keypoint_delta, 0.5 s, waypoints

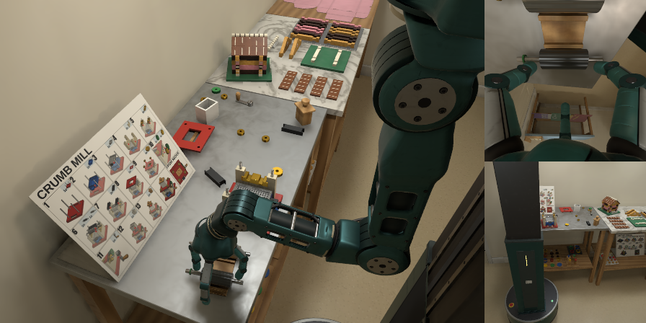R -68 779 423, -6 96 -27, 74 -14 -66, 101, tips 0 -59 153, 51 30 152, -51 29 153. Base. Camera 1700, 0 69 72, 100 0 0

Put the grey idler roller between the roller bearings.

R500512500503498497496500503t500501500i499499500m501500500 B500500500
